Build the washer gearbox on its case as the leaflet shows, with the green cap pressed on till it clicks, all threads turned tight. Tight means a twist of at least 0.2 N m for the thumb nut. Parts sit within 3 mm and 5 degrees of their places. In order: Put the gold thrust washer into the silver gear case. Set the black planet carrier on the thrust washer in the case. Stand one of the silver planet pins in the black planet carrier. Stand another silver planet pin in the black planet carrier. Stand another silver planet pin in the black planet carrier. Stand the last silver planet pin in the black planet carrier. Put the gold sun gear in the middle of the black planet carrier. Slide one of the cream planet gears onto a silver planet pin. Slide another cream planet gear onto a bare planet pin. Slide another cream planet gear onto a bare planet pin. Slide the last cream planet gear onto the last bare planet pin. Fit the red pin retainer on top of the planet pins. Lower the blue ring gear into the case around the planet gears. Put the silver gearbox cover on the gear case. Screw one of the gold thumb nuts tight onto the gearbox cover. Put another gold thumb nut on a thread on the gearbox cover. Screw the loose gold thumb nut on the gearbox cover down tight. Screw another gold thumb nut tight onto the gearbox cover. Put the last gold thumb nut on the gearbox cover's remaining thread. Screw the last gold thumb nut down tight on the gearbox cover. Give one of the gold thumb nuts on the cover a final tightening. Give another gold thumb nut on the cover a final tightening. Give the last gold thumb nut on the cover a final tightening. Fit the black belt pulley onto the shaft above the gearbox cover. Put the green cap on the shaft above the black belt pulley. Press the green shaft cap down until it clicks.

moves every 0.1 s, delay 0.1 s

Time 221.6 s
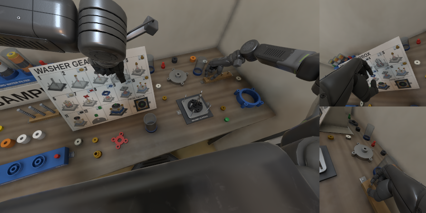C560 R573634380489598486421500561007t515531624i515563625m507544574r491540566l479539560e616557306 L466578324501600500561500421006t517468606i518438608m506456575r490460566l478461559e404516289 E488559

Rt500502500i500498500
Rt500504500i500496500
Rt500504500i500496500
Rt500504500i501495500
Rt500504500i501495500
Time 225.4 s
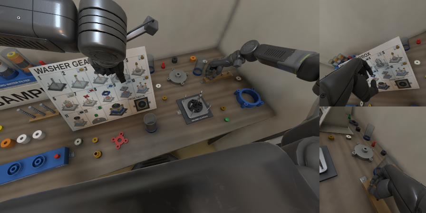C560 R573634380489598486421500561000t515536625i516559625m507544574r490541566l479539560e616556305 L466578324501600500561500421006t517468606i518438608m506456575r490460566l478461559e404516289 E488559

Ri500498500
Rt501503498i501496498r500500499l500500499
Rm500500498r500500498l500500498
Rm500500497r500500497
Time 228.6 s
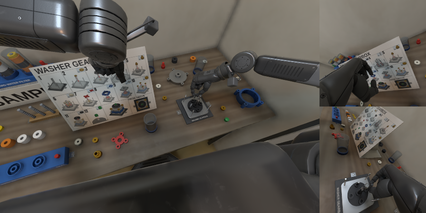C560 R544621338493598484409501541000t514538625i516558626m507544570r490541562l479539557e627550291 L466578324501600500561500421006t517468606i518438608m506456575r490460566l478461559e405516289 E488559

hold
hold
hold
R499502500
R499504500
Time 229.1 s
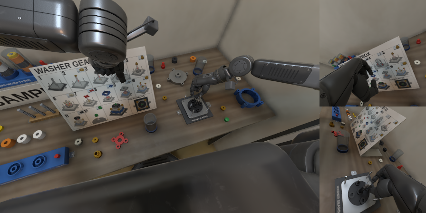C560 R544624338493598484409500541000t514538625i516558626m507544570r490541562l479539557e626551292 L466578324501600500561500421006t517468606i518438608m506456575r490460566l478461559e405516290 E488559

R499506500
R499504499
R499504499
R499502499e500498501
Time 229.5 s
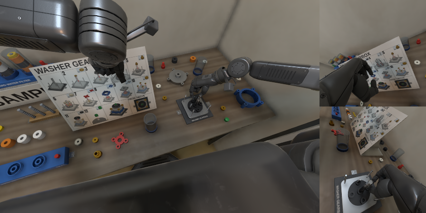C560 R544626339493598484409501541000t514538625i516558626m507544570r490541562l479539557e626552292 L466578324501600500561500421006t517468606i518438608m506456575r490460566l478461559e405516289 E488559

R499501499t502503499e499497502
hold
hold
hold
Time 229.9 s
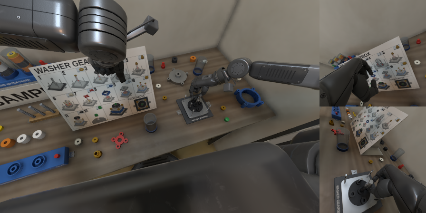C560 R544627339493598484409500541000t515538625i516558626m507544570r490541562l479539557e626551293 L466578324501600500561500421006t517468606i518438608m506456575r490460566l478461559e405516289 E488559

R499500500
hold
R499501499
hold
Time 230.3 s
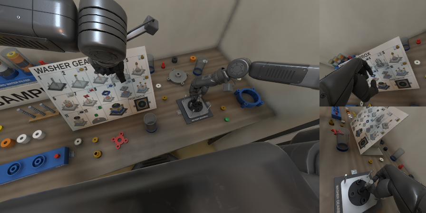C560 R544627339493598484409500541000t516538624i516558626m507544570r490541562l479539557e626551293 L466578324501600500561500421006t517468606i518438608m506456575r490460566l478461559e405516289 E488559

R500501499t500502499
hold
hold
hold
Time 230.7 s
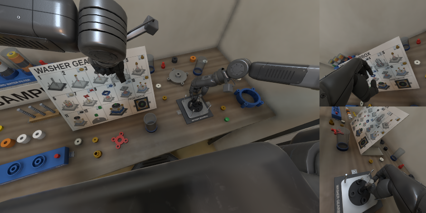C560 R544627339493598484409500541000t516538624i516558626m507544570r490541562l479539557e626551293 L466578324501600500561500421006t517468606i518438608m506456575r490460566l478461559e405516289 E488559

R499500499
R499501499
hold
hold
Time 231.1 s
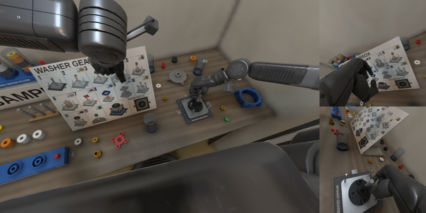C560 R544628339493598484409500541000t516538624i516558626m507544570r490541562l479539557e626551293 L466578324501600500561500421006t517468606i518438608m506456575r490460566l478461559e405516289 E488559

R499499500t500503499
Rt500502500
Rt499499501m499500504r500500504l500500503
Rt499501501i500497500
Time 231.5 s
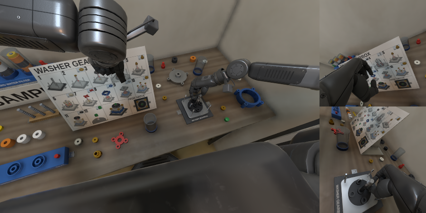C560 R544628339493598484409500541000t516541624i516555625m507544570r490541562l479539557e625551293 L466578324501600500561500421006t517468606i518438608m506456575r490460566l478461559e405516289 E488559

Rt499503501
Rt500503500i500496500m500500501
Rt501504499i501497499
Rt501505498i501496498m500500498r500500498l500500498
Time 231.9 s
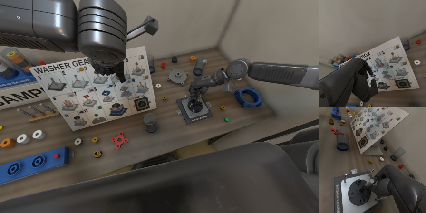C560 R544628339493598484409500541000t515541625i516554626m506544574r490541566l479539559e625551293 L466578324501600500561500421006t517468606i518438608m506456575r490460566l478461559e405516289 E488559

Ri501496499m500500497r500500497
Rl500500498
Rt500504499m500500498r500500498
Rl500500499
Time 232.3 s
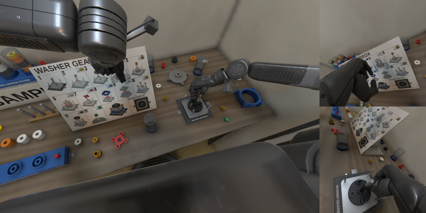C560 R544628339493598484409500541000t515542624i517554626m506544571r490541563l479539557e625551293 L466578324501600500561500421006t517468606i518438608m506456575r490460566l478461559e405516289 E488559

hold
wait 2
R499494501
R498489504499501500500t501500499i500499499m500500501r500500501
R497484510496503499500t500494500i499505500m500500503r500500502l501500502
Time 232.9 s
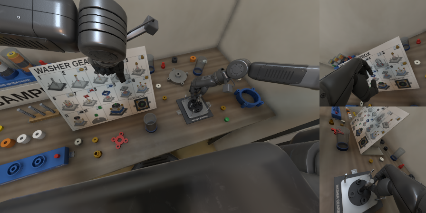C560 R544628339493598484409501541000t515542625i517553626m506544570r490540562l478539557e625551293 L466578324501600500561500421006t517468606i518438608m506456575r490460566l478461559e405516289 E488559

R498485514492507497500t500490500i498510500m500500504
R498488518488511496500t500490500m500500502r500500502l500500502
R500493520484514495500t500494500m500500501r500500502
R500495522482516494500l500500501
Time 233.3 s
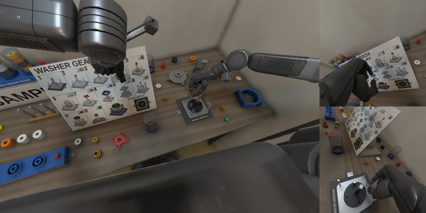C560 R544623343494597476413507548005t515533625i515561626m506544574r490540564l479539558e623549297 L466578324501600500561500421006t517468606i518438608m506456575r490460566l478461559e405516289 E488559

R501496523480517494500
R502499521480518493500
R503503518480518494500e479495524
R504509513482516494500
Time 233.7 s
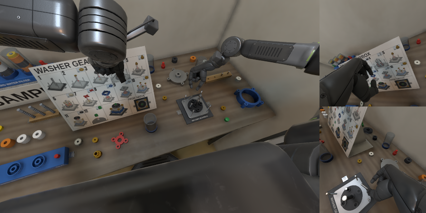C560 R544621350494590456424525560008t515531625i515562626m506544574r490540566l479539559e616548306 L466578324501600500561500421006t517468606i518438608m506456575r490460566l478461559e405516289 E488559

R504512510483515495500
R504514505486512495500
R504511504488511496500
R503509503491508497500
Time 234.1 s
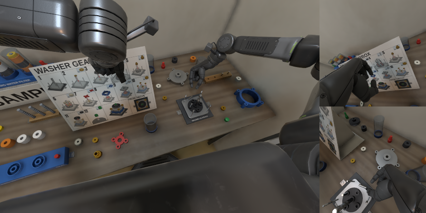C560 R546625355489576436442547566008t515531625i515562626m506544574r490540566l479539559e609548313 L466578324501600500561500421006t517468606i518438608m506456575r490460566l478461559e405516289 E488559

R502506502494506498500
R500503500497503498500
R500500499
hold
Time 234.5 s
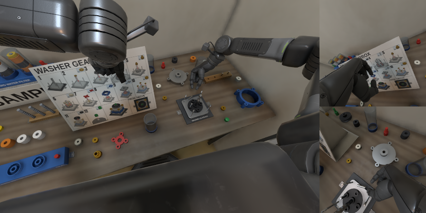C560 R547628356485570430449556566008t515531625i515562626m506544574r490540566l479539559e607550315 L466578324501600500561500421006t517468606i518438608m506456575r490460566l478461559e405516289 E488559

hold
R498500497500500501500
R497502495501499502500
R496505492501498502500
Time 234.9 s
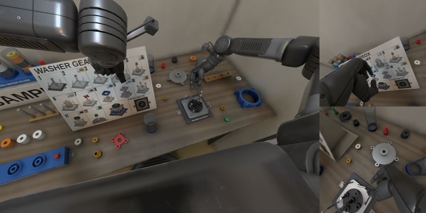C560 R546628355485570430449556566008t515531625i515562626m506544574r490540566l479539559e607550315 L466578324501600500561500421006t517468606i518438608m506456575r490460566l478461559e405516289 E488559

R496507490501498503500
R496509488501498503500
R496510487501498503500
R496509488501498502500
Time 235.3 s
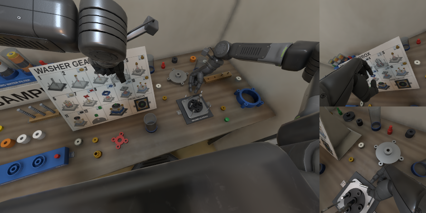C560 R545632352484570430446553565008t515531625i515562626m506544574r490540566l479539559e608551314 L466578324501600500561500421006t517468606i518438608m506456575r490460566l478461559e405516289 E488559

R496508490
R497507491
R498506492
R498504494
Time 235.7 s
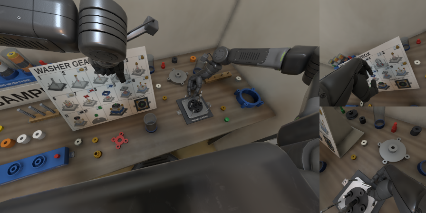C560 R544635348484570430444552565008t515531625i515562626m506544574r490540566l479539559e609553313 L466578324501600500561500421006t517468606i518438608m506456575r490460566l478461559e405516289 E488559

R498503495
hold
hold
hold
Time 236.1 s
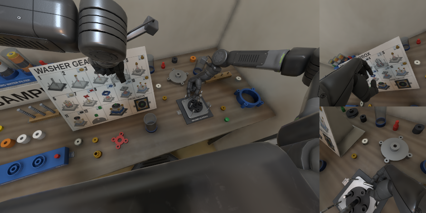C560 R544637347484570430444552565008t515531625i515562626m506544574r490540566l479539559e610554313 L466578324501600500561500421006t517468606i518438608m506456575r490460566l478461559e405516289 E488559

Rt500504500i501496500
Rt500506500i501494500
Rt500506500i501493500
Rt500505500i501494500
Ri500495500
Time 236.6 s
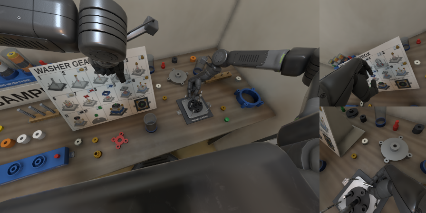C560 R544637347484570430444552565000t515535625i516557626m506544574r490540566l479539559e610554313 L466578324501600500561500421006t517468606i518438608m506456575r490460566l478461559e405516289 E488559

Rt500505498i500495498m500500499r500500499l500500499
Rm500500497r500500497l500500498
Rl501500497
Rm500500497r500500497
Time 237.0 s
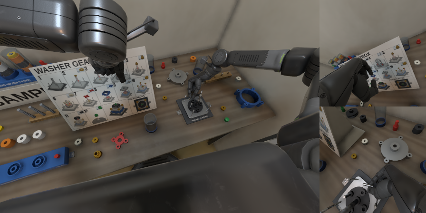C560 R544637347484570430444552565000t515536624i516556626m506544573r490540565l478539558e610554313 L466578324501600500561500421006t517468606i518438608m506456575r490460566l478461559e405516289 E488559

Rt501504499i501495498m500500497l500501498
hold
hold
R499495502r499501499
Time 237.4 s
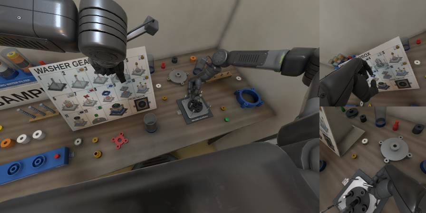C560 R544637347484570430444552565000t515536624i516555625m506544569r491540562l479540556e610554313 L466578324501600500561500421006t517468606i518438608m506456575r490460566l478461559e405516289 E488559

R498490505
R497484510501500500500e496492504
R495481511503499498500
R492482511510496494500
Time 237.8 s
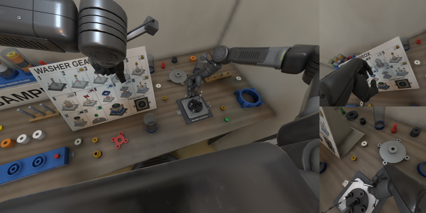C560 R543633350484571431444551565000t515536624i516555625m506544569r490541561l478540555e609553313 L466578324501600500561500421006t517468606i518438608m506456575r490460566l478461559e405516289 E488559

R488486508517494490500
R487491506521492487500
R487494504523491486500
R487495504524491485500e493487504
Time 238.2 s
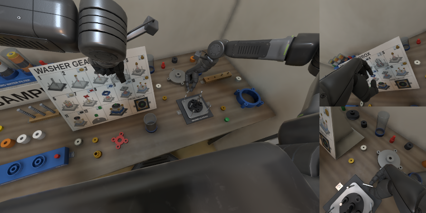C560 R540629354499585447445544571000t515536624i516555625m506544569r490541561l478540555e607546315 L466578324501600500561500421006t517468606i518438608m506456575r490460566l478461559e405516289 E488559

R487495503524491485500e494494504 Le500502501
R486495504524491485500e493499505
R486495504524491486500
R487499502524491486500
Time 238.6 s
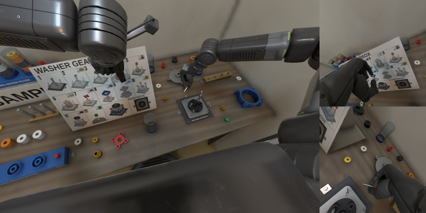C560 R536628357521595477443531576000t515536624i516555625m506544569r490541561l478540555e605543316 L466578324501600500561500421006t517468606i518438608m506456575r490460566l478461559e405516289 E488559

R488501501524491485500
R489504500525490485500
R489506499525490485500
R489507498525490486500e479519514
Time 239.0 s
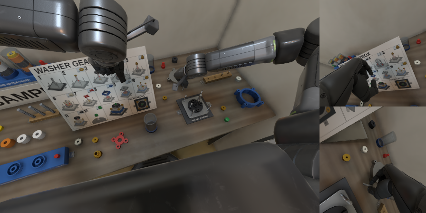C560 R532629359539591511438518576000t515536624i516555625m506544569r490541561l478540555e598543321 L466578324501600500561500421006t517468606i518438608m506456575r490460566l478461559e405516290 E488559

R490507498524491486500e479525513
R490507498523492487500e479528512
R491506498521492487500e480531509
R492506498518493489500e482527507
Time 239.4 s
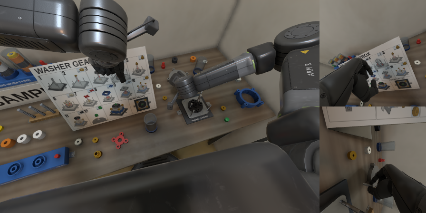C560 R529632359551575542432506573000t515536624i516555625m506544569r490541561l478540555e590551326 L466578324501600500561500421006t517468606i518438608m506456575r490460566l478461559e405516290 E488559

R494504499515494491500
R496503499512496493500
R497502499509497495500e492513502
hold
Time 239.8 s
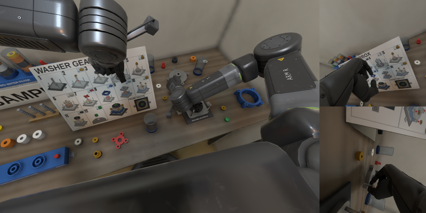C560 R527633360555560558427500568000t515536624i516555625m506544569r490541561l478540555e584559328 L466578324501600500561500421006t517468606i518438608m506456575r490460566l478461559e405516290 E488559

hold
hold
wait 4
R499501499501500504500
R499502499502500509500i500497499m500500499
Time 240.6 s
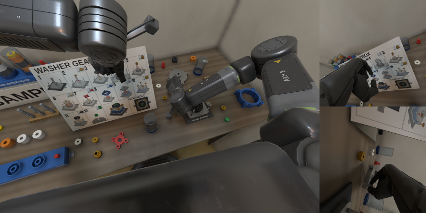C560 R527633360555558560426500568000t515536624i516555625m506544569r490541561l478540555e583561328 L466578324501600500561500421006t517468606i518438608m506456575r490460566l478461559e405516289 E488559

R500503498502500508500
R500502498
R500502499
hold
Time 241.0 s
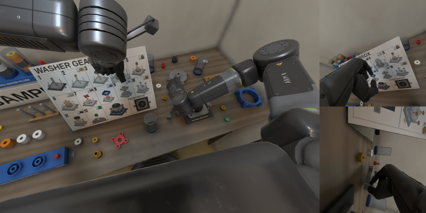C560 R527634360550561561427492568000t515536624i516556625m506544568r490541561l478540555e586563327 L466578324501600500561500421006t517468606i518438608m506456575r490460566l478461559e405516290 E488559

R499501499
R499501499e504507497
Re505509496
R501500499
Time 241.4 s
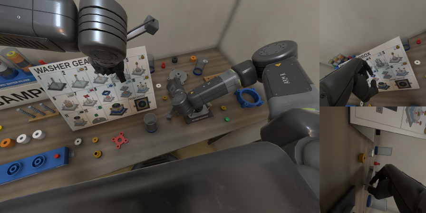C560 R527635360550561561427492568000t515536624i516556625m506544568r490541561l478540555e586564327 L466578324501600500561500421006t517468606i518438608m506456575r490460566l478461559e405516289 E488559

hold
R500499499
hold
hold
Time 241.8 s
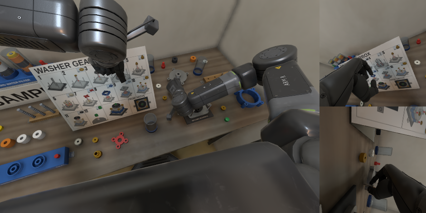C560 R527636360550561561427492568000t515536624i516556625m506544568r490541561l478540555e587566326 L466578324501600500561500421006t517468606i518438608m506456575r490460566l478461559e405516290 E488559

Rt500503499i500498499
Rt501500500i500499500
Rt500499500i500501500
Rt500498500i500502500
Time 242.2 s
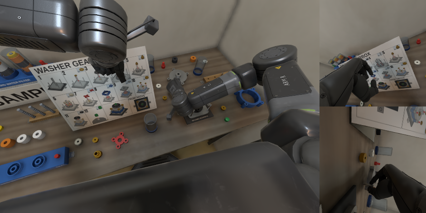C560 R527636360550561561427492568000t515536624i516556626m506544568r490541561l478540555e587566326 L466578324501600500561500421006t517468606i518438608m506456575r490460566l478461559e405516290 E488559

Rt500498500i500502500
Rt500497500i499503500
Rt500496500i499506500m500500502r500500502l500500501
Rr500499503l500500502
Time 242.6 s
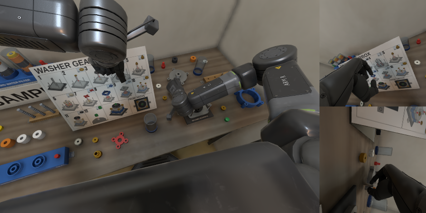C560 R527636360550561561427492568003t515533624i516558626m506544568r490541561l478540555e587566326 L466578324501600500561500421006t517468606i518438608m506456575r490460566l478461559e405516290 E488559

Rm500500502r500499503
Rm500500502r500500502l500500502
Rm500500502r500500502
Rm500500502
Rm500500502l501499501
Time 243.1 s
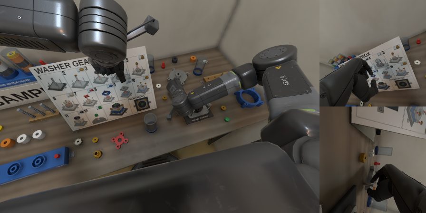C560 R527636360550561561427492568008t515530624i515563626m506544572r490540565l478540558e587566326 L466578324501600500561500421006t517468606i518438608m506456575r490460566l478461559e405516290 E488559

Rr500500501
R499496499m500500501
R499492498
R498486497499499501500
R498481496498498502500
R499480498493496504500
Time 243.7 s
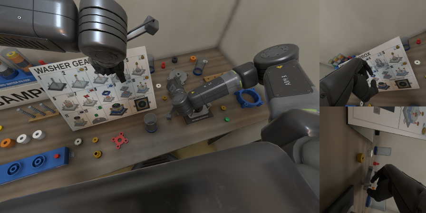C560 R527633360550561561426492567008t515530624i515564626m506544574r490540566l479539559e588565326 L466578324501600500561500421006t517468606i518438608m506456575r490460566l478461559e405516290 E488559

R502484502486493507500
R506489505480491510500
R507492506477489512500
R506493506477489513500
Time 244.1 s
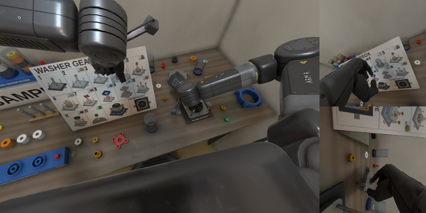C560 R527628360540574554422497562008t515530624i515564626m506544574r490540566l479539559e597557322 L466578324501600500561500421006t517468606i518438608m506456575r490460566l478461559e405516290 E488559

R505495506477489513500
R504497506477489513500
R503499505479489512500
R502499504481491511500e505487495
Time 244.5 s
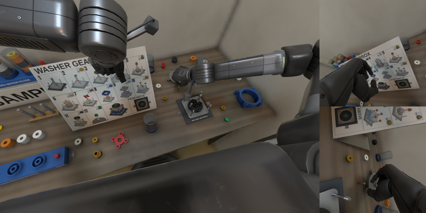C560 R528628362523590536415501552008t515530624i515564626m506544574r490540566l479539559e607548315 L466578324501600500561500421006t517468606i518438608m506456575r490460566l478461559e405516290 E488559

R502500503484493509500e502495498
R501500502487494507500
R500500501491495505500e499503501
R499498500494497504500
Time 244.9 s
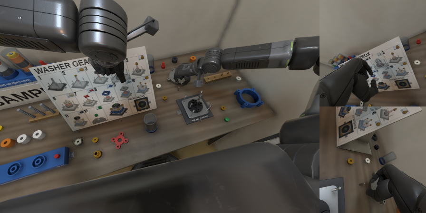C560 R529628363508599515409501542008t515530624i515564626m506544574r490540566l479539559e608545314 L466578324501600500561500421006t517468606i518438608m506456575r490460566l478461559e405516290 E488559

hold
hold
hold
R497503495
